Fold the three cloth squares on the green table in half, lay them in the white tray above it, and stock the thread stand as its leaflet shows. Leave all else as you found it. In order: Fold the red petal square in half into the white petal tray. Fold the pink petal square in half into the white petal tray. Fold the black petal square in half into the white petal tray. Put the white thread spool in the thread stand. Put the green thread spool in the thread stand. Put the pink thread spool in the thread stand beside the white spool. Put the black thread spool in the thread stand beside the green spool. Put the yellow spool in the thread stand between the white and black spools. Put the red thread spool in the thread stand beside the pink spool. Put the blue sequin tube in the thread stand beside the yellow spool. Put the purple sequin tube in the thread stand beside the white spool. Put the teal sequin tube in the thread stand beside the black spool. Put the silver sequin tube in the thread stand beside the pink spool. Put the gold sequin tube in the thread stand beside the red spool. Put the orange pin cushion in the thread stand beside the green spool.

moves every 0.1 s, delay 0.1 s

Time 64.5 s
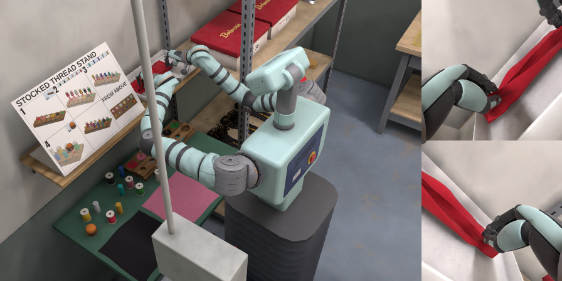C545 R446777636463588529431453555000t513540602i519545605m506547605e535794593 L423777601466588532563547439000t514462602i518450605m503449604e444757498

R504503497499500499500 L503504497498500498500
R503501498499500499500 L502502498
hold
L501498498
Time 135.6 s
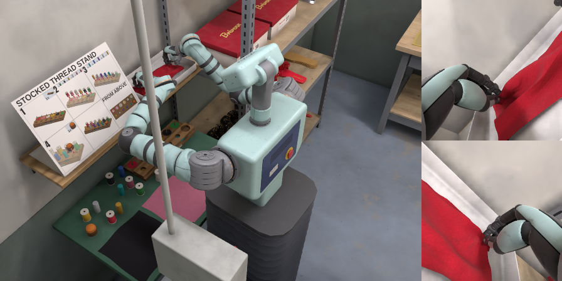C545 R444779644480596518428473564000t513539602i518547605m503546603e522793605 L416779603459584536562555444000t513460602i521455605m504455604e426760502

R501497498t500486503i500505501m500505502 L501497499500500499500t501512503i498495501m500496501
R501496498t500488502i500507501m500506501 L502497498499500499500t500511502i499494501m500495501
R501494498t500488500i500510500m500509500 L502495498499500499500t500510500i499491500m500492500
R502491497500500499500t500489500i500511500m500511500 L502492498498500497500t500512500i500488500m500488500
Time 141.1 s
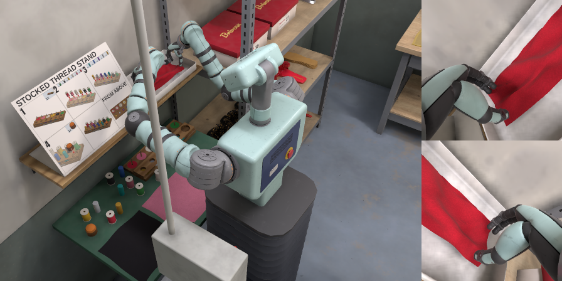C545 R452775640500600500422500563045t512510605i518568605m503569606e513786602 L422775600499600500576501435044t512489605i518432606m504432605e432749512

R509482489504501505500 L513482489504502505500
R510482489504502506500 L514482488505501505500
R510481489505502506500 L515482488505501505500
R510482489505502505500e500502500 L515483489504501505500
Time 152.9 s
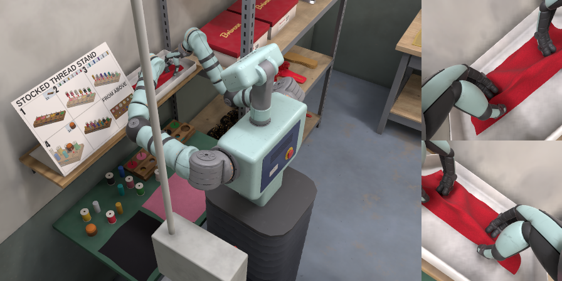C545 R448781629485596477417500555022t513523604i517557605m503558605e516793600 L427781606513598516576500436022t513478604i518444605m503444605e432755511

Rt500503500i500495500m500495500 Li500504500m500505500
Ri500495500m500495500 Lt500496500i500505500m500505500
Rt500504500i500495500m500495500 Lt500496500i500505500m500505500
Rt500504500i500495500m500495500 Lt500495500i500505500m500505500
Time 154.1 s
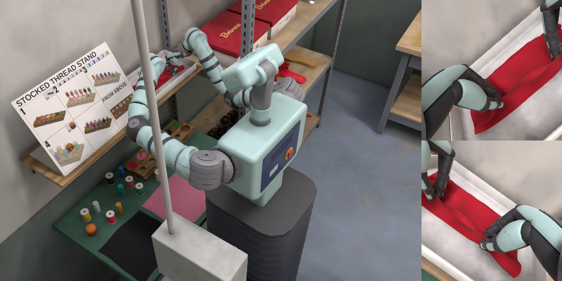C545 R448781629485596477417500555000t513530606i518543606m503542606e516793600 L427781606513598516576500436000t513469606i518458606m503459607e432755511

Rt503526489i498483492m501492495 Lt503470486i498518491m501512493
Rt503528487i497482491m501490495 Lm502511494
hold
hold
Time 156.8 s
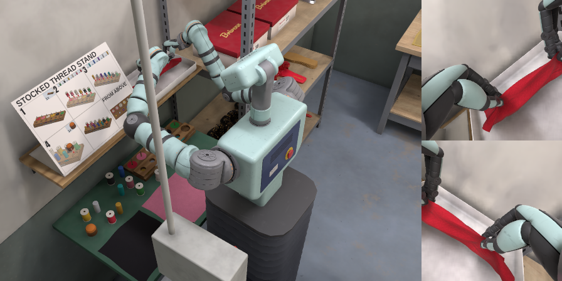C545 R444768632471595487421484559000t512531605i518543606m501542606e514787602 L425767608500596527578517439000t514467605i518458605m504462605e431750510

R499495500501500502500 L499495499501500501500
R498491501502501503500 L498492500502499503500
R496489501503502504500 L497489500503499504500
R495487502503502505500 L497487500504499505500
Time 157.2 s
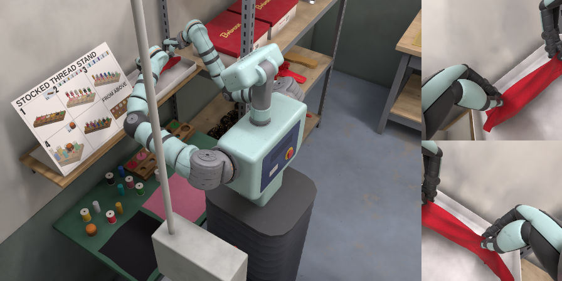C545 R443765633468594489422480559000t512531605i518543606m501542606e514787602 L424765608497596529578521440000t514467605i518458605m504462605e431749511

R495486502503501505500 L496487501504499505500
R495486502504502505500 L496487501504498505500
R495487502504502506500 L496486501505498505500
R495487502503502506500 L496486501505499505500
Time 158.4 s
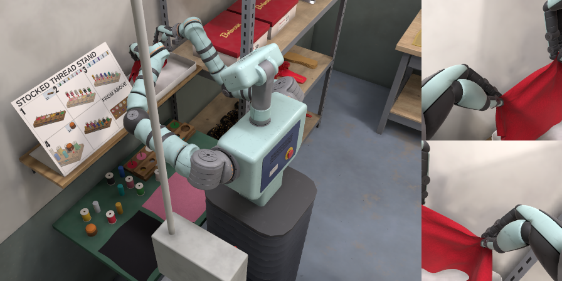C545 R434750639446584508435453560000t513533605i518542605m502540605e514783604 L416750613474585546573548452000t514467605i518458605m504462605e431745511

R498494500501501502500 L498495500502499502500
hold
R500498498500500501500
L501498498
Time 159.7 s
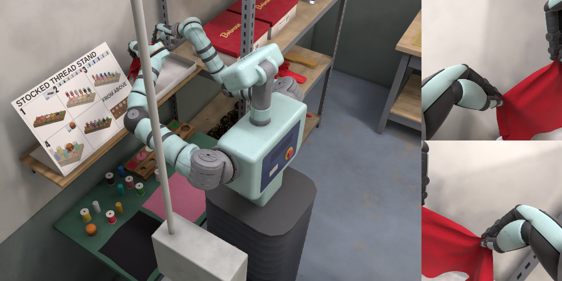C545 R432749640443582510438449560000t513533605i518542605m502540605e514783605 L415749614471583547572552454000t514467605i518458605m504462605e432745511

R502500498 L501500498
R503502497500500499500 L502502497
R504504496499499498500 L503504497499500499500e499498498
R505506496498499497500 L504506496498501497500e499498499
R506508496498499497500 L505508495497501497500e499505498
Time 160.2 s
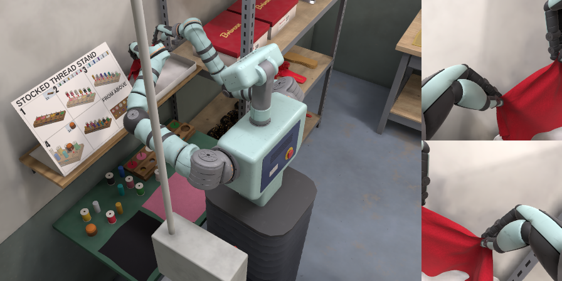C545 R433750639444583509436451559000t513533605i518542605m502540605e514784604 L416750614472584547572551453000t514467605i518458605m504462605e431745511

R507508494498499497500 L506508495497501497500e500504501
R508510493498499496500 L507510494497501497500
R509509493498499496500 L509509493497501496500
R510509493498499496500 L510509492497501496500
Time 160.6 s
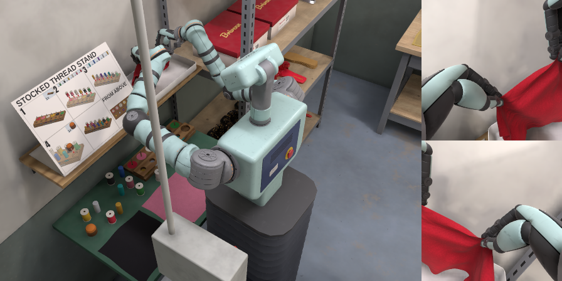C545 R436755637448585505433456560000t513533605i518542605m502540605e515786604 L419755612476587543574545450000t514467605i518458605m504462605e431747510

R511508492497498496500 L511509491497501496500
R511509492497498496500 L511509491497501496500
R511509492497498496500 L511509492497501496500
R511508491497499495500e499506495 L511509492497501496500
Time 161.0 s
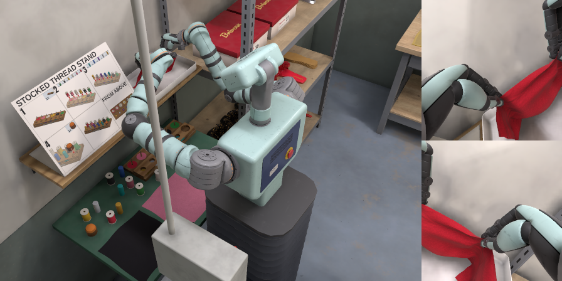C545 R441760635453588501430462560000t513533605i518542605m502540605e517789603 L423760609482590540575538447000t514467605i518458605m504462605e430749509

R512508491498499495500 L511508491497501496500
R512508492498499496500 L512508491497501496500
R512507491497498496500 L512507491497501496500
R512507491497498495500 L512507491496501496500
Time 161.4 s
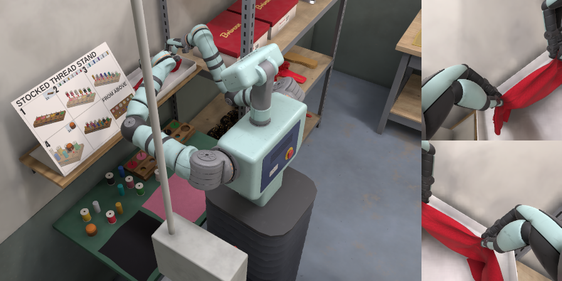C545 R446764631459591496426469560000t513533605i518542605m502540605e517793601 L428764606488593536577531444000t514467605i518458605m504462605e429751508

R512508492497498495500 L512507491496501496500
R512507492497499496500 L512507492497501496500
R511506492498499496500 L511506492497501496500
R508503493499499497500 L508504493
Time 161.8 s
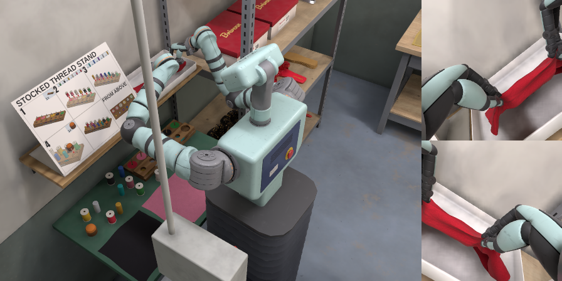C545 R451768628465593491423477560000t513533605i518542605m502540605e518795599 L433768602494595531577524441000t514467605i518458605m504462605e428753507

R505501495499499498500 L505502495499500498500
R503500497 L503500497499500499500
hold
hold
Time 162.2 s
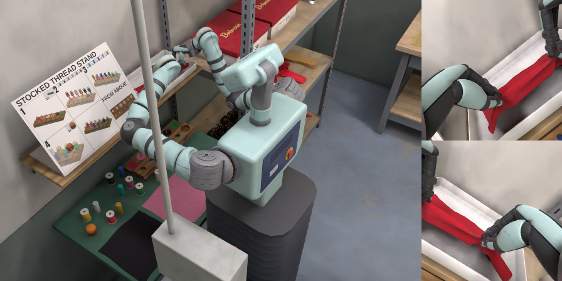C545 R453770626468594489422480559000t513533605i518542606m502540605e519796599 L435770600497596529578520441000t514467605i518458605m504462605e428754507

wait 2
R501499498 L501499498
R502499497 L502500497
R504500496 L504501496500501499500
R506501495500501501500 L505501495499501499500
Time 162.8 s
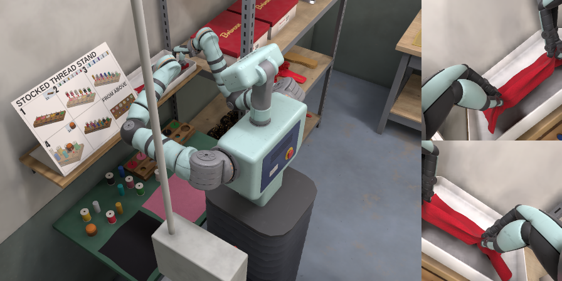C545 R454770626468594489422480559000t513533605i518542606m502540605e519796599 L436770600497596529578520440000t514467605i518458605m504462605e428754507

R507502495501501501500 L506502495499500499500
R508502494501500501500e509506502 L507502495
R507502495e511505505 L507502495499500499500
R506501496500500501500e510504505 L506502495
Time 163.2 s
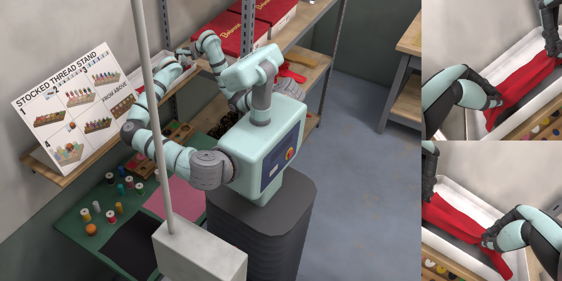C545 R456772624466594490422478559000t513533605i518542606m502540605e521799598 L438772599499596528578519440000t514467605i518458605m504462605e428755506

R505501496e507504503 L504501496
R503500497501500500500 L503500497t502473487
Rt502518493i499489495m502498498 Lt501481491i499510495m500502497
Rt501501498i500505500m501509500 Lt500498497i500497499m499490499
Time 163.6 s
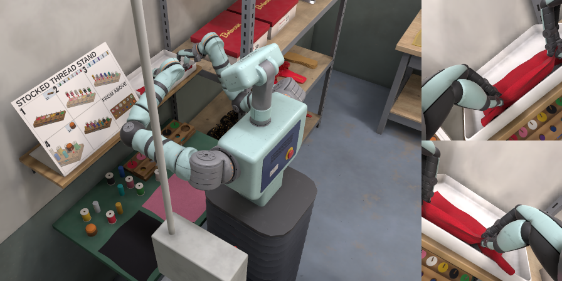C545 R458773623466593491423477559000t513533605i518542606m502540605e525801600 L440773597499596527578518440000t514467605i518458605m504462605e427755506

Rt500490500i499513500m501515501 Lt499510499i500487500m500484500
R501498498t499487500i498515499m501514500 Lt499513500i500486500
Rm501511500 Lt499513501i500488500m500487501
Rt500494500i500505500m500505500 Lt500506500i500495500m500494500
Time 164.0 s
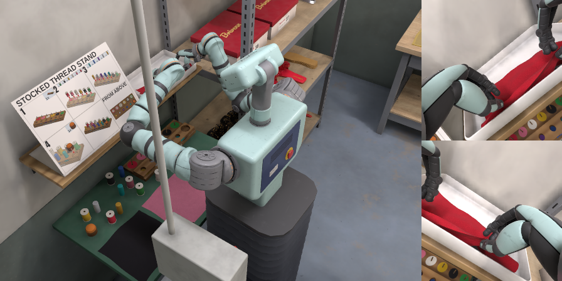C545 R458773623466594491423477559012t513527604i518552605m503552605e525801600 L440773597499596527578517440012t513473604i518448605m503449605e427755506

Rt500498500m500502500 Li500499500
Ri500499500
R500497499500500501500 L500497499i500501500
R500494499 L500494499499501500500
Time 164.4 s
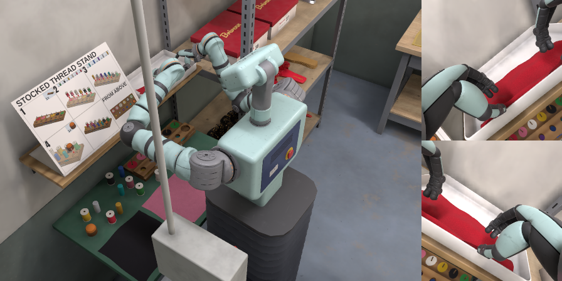C545 R458773623466593491423477559023t512521604i518557605m504557605e525801600 L440773597499596527578517440023t513478604i518443605m503443605e427755506

R500491499 L499491498498501500500
R499489500t500503500i500498500m500498500 L498489498498500500500t500498500i500503500m500502500
R497489502i500499500m500499500 L495489499497500500500t500496500i500504500m500504500
R495490504t501510498i500495499m500497500 L492490500495500500500
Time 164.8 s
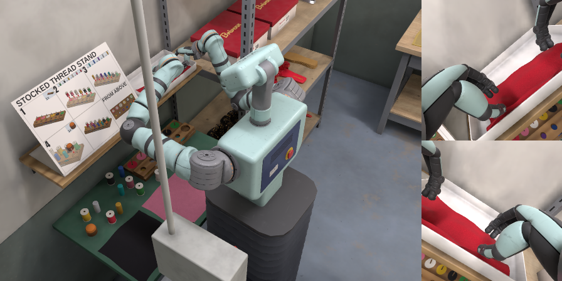C545 R457769624465593491423477559021t513523605i518556605m504556605e523799601 L439770597499597524577516439021t513478604i518445605m503444605e428753506

R491493507500500498500t500503500i500497500m500497500 L487493501494500500500t500495499i500503499m500501500
R489496511500500496500t501507498i500495499m500497499 L484496501493501500500t500500501i500501500m500501500
R489497512500499496500t500498501i500500501m500499500 L484497502493501500500t500496499i500503499m500502499
R490498510500499496500t500503499i500498500m500499500 L485498502493500500500t501488496i500509497m500505498
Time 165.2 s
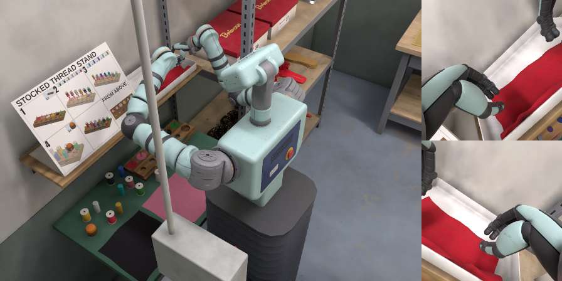C545 R453768628469595490422480559010t513529603i518552604m504553605e521794603 L433767598500599514577509437014t513474604i518448605m503447605e429749508

R492498507t501511497i499494498m500496499 L489498500495500500500t500500501i500499500m500500501
R496498503500500499500t500498500i500501500m500499500 L494498499497500501500t500504501m500499501
R499498500 L498498498
Rt499492502m500502501 L500498498i500498501
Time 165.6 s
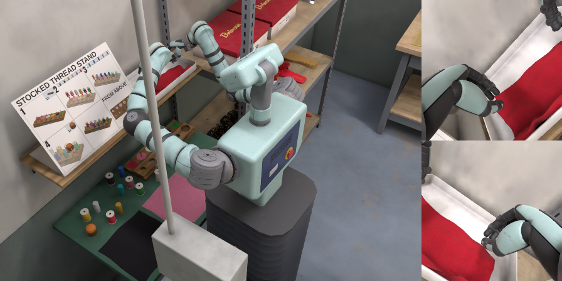C545 R450768632473596490421484559005t514532603i517550604m504551604e519790605 L428767599499600507577505436011t513472604i518449605m503448605e431747511

hold
hold
hold
Re493500493
Re489501489
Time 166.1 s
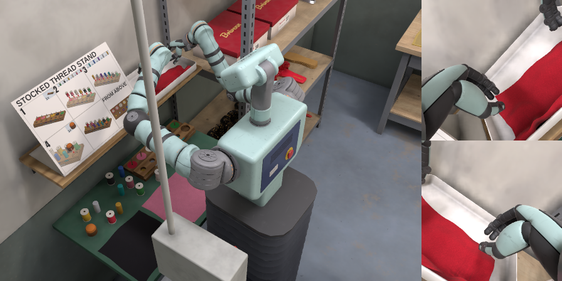C545 R450768632472596490421483559014t513526604i518553605m504553605e519789605 L428767599499600507577505436014t513474604i518448605m503448605e431747511

hold
hold
hold
hold
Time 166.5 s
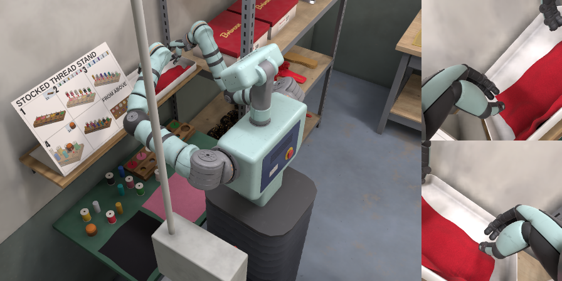C545 R450768631472596490421483559014t513526604i518553605m504553605e516790602 L428767599499600507577505436014t513474604i518448605m503448605e431747511

R501500499500500499500 L500501499
R500503499 L499504499499500500500
R499508499499499499500 L498508500498500499500
R499511499498499498500 L496511500497500499500
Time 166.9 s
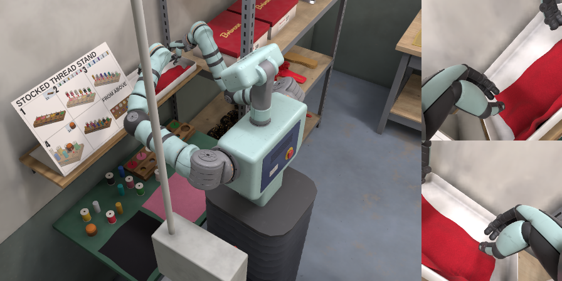C545 R450769632473596489420484558014t513526604i518553605m504553605e517790602 L428769599499600506577504436014t513474604i518448605m503448605e431747511

R500513499498499497500 L496513500497501500500
R500514499499499497500 L496514500497500500500
R500512499499499498500 L497513500497500500500
R500510499 L498510499
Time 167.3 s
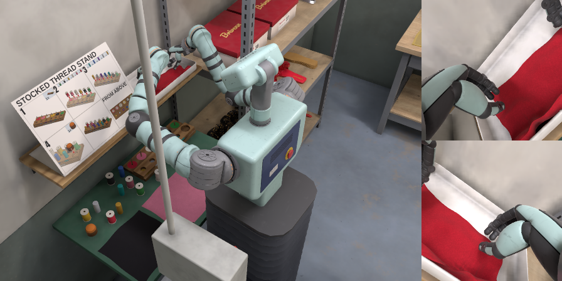C545 R450776632477596486419489558014t513526604i518553605m504553605e518793601 L426776600500600501577501436014t513474604i518448605m503448605e432750512

R501509498 L500508499
R501507498 L501508498500500500500
R500505498 L501507498
R500505498500500499500 L500505498
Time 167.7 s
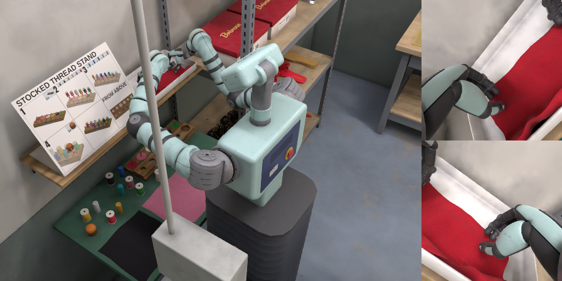C545 R450780632478596486419490557014t513526604i518553605m504553605e519795601 L426780600500600500577500436014t513474604i518448605m503448605e433752512

R501504498 L500504498
R501502498 L500502498
R499501499 L500500499
R498501500 L499500500
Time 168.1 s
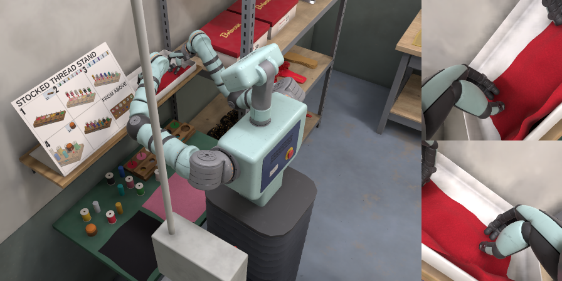C545 R450782632478597486419490557013t513527604i518553605m504553605e520796600 L425782600500600500576500436014t513474604i518448605m503448605e432754512

R496501502 L497500501
R493501504t500498501 L495500501i500499500
R492501505 L494500502
R492501505 L495500503
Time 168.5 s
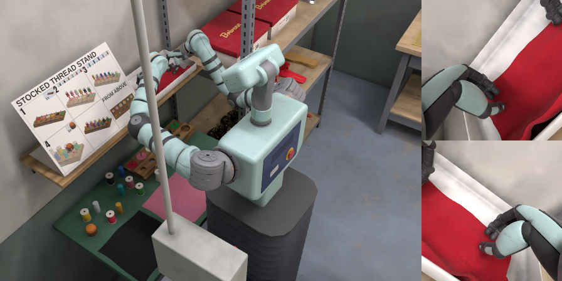C545 R448782633479597486419490557014t513526604i518553605m504552605e519795601 L424782601500600500576500436013t513474604i518448605m503448605e433754513

R492501504t499499500m499501501 L495500503m500499501
R492501505t498499500 L495500503t499500501
R492501505 L495500502
R492501505t498500500 L495500502i500498501m500498501
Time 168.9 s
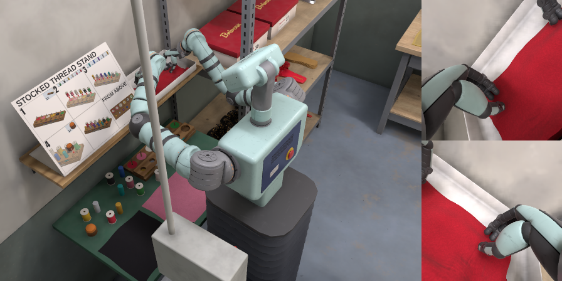C545 R444781635479597485419491557014t513525605i518553605m503552605e518792602 L422782602500600500576500436014t513475605i518448605m503448605e434753514

R492501505m500502501 L494500503t500499500i500499501
R492501505 L494500503
R492501505 L494500503
R492501505 L494500503i500500499
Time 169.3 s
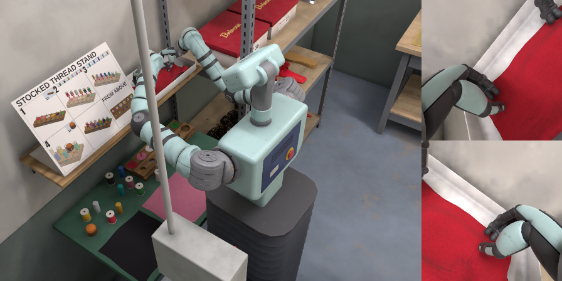C545 R441781638479597485419491557014t513526605i518553605m503552605e517790603 L420782604500600500577500436014t513474605i518448606m503448605e435752515

R492501504m501502501 L495500502t500499499
R493501504 L496500502m500498500
R495501502 L497500501
R497501501 L498500500i500500501
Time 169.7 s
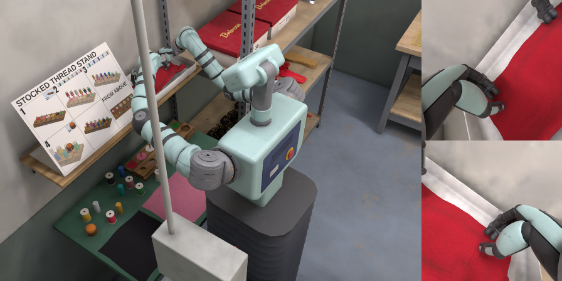C545 R438781640479597485419491557014t512526605i518553605m504552605e516787604 L418782605500600500576500436013t513473604i518448605m503448605e436752516

R498499501t499500500 L499497500m500498501
R499496500m499502500 L499494499t500496499i500501500m500501500
R500491499 L500490499t501490497i500505498m500504499
R502485498m499500500 L502485498t500501501i500499500m500501500
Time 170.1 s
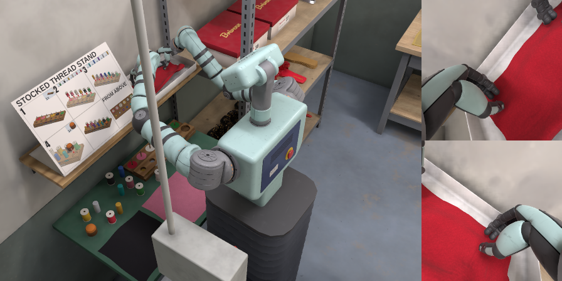C545 R437780641479597485419491557015t512526604i518553605m503554606e515785604 L417780606500600500576500436009t513470603i518449605m503448605e437751517

R506482496501501502500t501500500m500499500 L505482495501500502500
R510480493502501504500 L507481492502500503500i500497501
R514480491503501505500 L509480490504500504500e491493490
R516479490504502506500 L511479488505500506500
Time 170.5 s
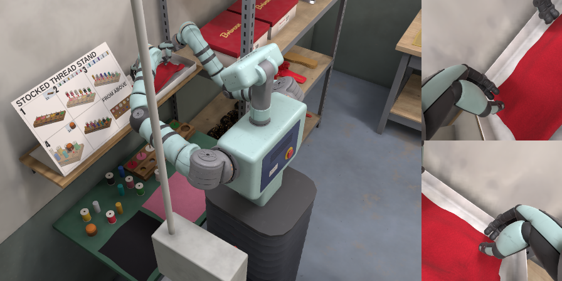C545 R440774639475596488420486558015t512526605i518553605m503553606e515785604 L419774604497600502576504436013t513473605i518447605m503448605e436749516

R517480489504502506500 L511480488505500506500
R516482489504501505500 L511482489504500505500
R512486492503501504500e500505497 L508486492503500504500
R508490495502501503500 L505490494502500503500
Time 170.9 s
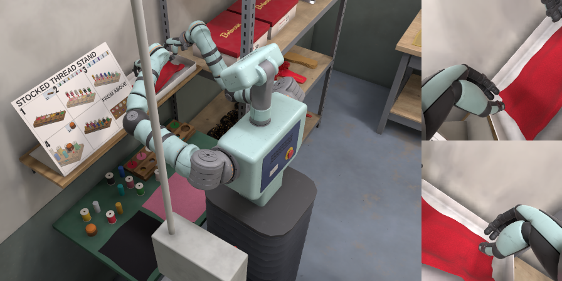C545 R447765635466594495423475559015t513526605i518553605m503553606e517789603 L423765600488599510576516436013t513474605i518447605m503447605e430746510

R504495497 L503495496
hold
R501498499
hold
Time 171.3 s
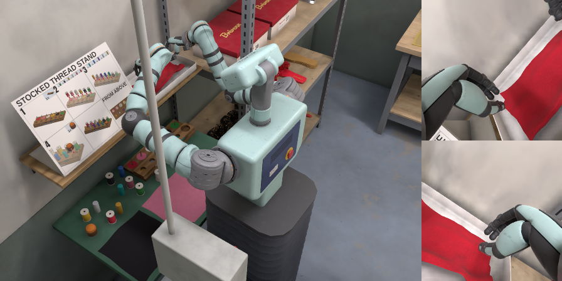C545 R447764635464593496424473559015t513526605i518553605m503553606e517790603 L423764599487599511575517436013t513474605i518447605m503447605e430745509

R501498498
hold
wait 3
R502500498t500494500i500506500m500505500 L502500498500500499500t500505500i500496500m500496500
R504502498501501499500t500491500i500509500m500508500 L504502496499499498500
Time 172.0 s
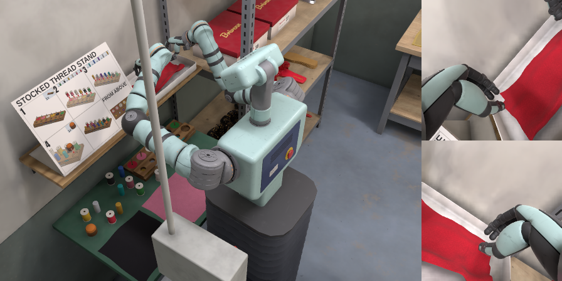C545 R448764635464593496424474559015t513526605i518553605m503553606e517790603 L424764599487599511575517436014t513474605i518447605m503447605e430745509

R507505499502501497500 L507506494498499497500
R510508499502501496500 L509509492496499495500
R511510498502502496500 L510511492495499494500
R511511498502502495500 L510512492495498494500
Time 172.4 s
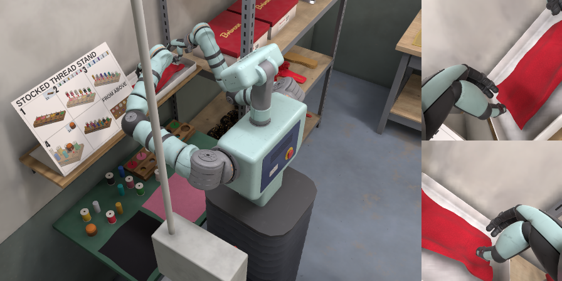C545 R451768635469595499424475560031t512517605i518562605m503561606e519792603 L427768597492600506577510437022t512478605i518444605m503444605e430746509

R510511498502501495500 L509512492496498494500
R508510498501501496500 L508511493497499495500
R506509498500501496500 L506510494497500496500
R504507498499500496500 L505508495498500497500
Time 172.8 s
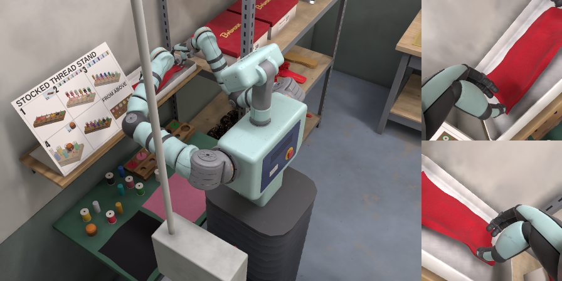C545 R455773635475597501423479561032t512517605i518562605m503561606e521795602 L430774594500600500579500438022t512478605i518444605m503444605e430748509

R502505498 L503505497
R501502498499499499500 L501503498499500499500
R501500499 L501501498
hold
